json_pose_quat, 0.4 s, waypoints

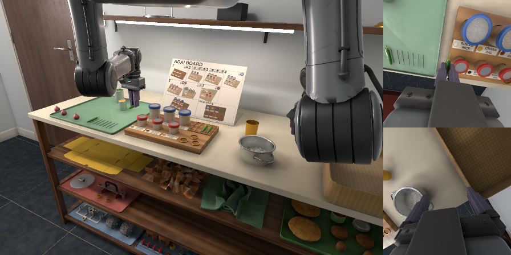R 315 -337 958, 32 -13 -94, -39 -92 0, 94. L 362 385 916, 0 0 -100, 1 -100 0, 10. Base. Camera -441 -271 1289, 82 38 -43, 43 -90 3
{"right": {"position": [0.315, -0.337, 0.958], "rotation": [0.033, 0.965, -0.196, 0.170], "gripper": 0.094}, "left": {"position": [0.362, 0.385, 0.916], "rotation": [0.002, -1.000, -0.007, 0.000], "gripper": 0.010}, "base": [0.000, 0.000, 0.000]}

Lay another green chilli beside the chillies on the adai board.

{"left": {"position": [0.409, 0.225, 0.930], "rotation": [0.000, -1.000, -0.007, -0.001], "gripper": 0.009}}
